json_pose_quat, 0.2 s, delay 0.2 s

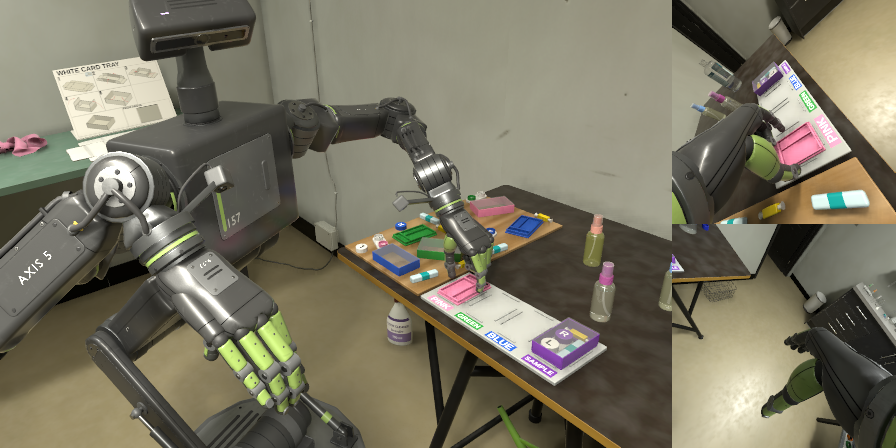R 380 -328 249, 0 0 -100, 100 0 0, 96, tips 15 -12 123, 21 106 124, 4 106 125, -13 107 122, -28 104 102. L 413 244 35, 3 0 -100, -91 42 -3, 39, tips 15 -10 125, 15 -84 125, 6 -43 74, -10 -41 66, -21 -39 59. Base. Camera 709 -628 620, -51 74 -44, 84 53 -8
{"right": {"position": [0.380, -0.328, 0.249], "rotation": [0.001, -0.707, -0.707, 0.000], "gripper": 0.096, "thumb": [0.015, -0.012, 0.123], "index": [0.021, 0.106, 0.124], "middle": [0.004, 0.106, 0.125], "ring": [-0.013, 0.107, 0.122], "little": [-0.028, 0.104, 0.102]}, "left": {"position": [0.413, 0.244, 0.035], "rotation": [0.012, -0.539, 0.842, -0.008], "gripper": 0.039, "thumb": [0.015, -0.010, 0.125], "index": [0.015, -0.084, 0.125], "middle": [0.006, -0.043, 0.074], "ring": [-0.010, -0.041, 0.066], "little": [-0.021, -0.039, 0.059]}, "base": [0.000, 0.000, 0.000]}

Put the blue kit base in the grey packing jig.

{"left": {"position": [0.415, 0.260, 0.071], "rotation": [0.011, -0.579, 0.815, -0.010], "gripper": 0.067, "thumb": [0.015, 0.009, 0.124], "index": [0.015, -0.103, 0.125], "middle": [0.006, -0.043, 0.073], "ring": [-0.010, -0.040, 0.066]}}
